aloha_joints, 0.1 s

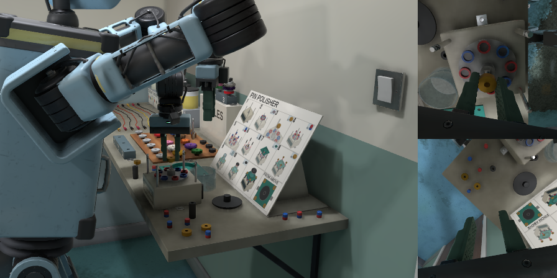R joints 132 36 -101 120 -64 84 -70, 340 -124 291, 0 0 -100, 50 87 0, 33. L joints 123 19 -119 127 96 -61 169, 298 67 129, 1 1 -100, -93 37 0, 24. Torso joints 508. Base. Camera -45 -1129 529, 34 90 -27, 93 -36 1
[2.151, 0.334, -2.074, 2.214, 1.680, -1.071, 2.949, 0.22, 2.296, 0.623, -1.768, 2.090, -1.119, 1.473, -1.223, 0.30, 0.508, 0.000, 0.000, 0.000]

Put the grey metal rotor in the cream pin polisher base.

[2.137, 0.327, -2.092, 2.220, 1.640, -1.056, 3.000, 0.16, 2.296, 0.622, -1.768, 2.090, -1.119, 1.473, -1.223, 0.30, 0.508, 0.000, 0.000, 0.000]
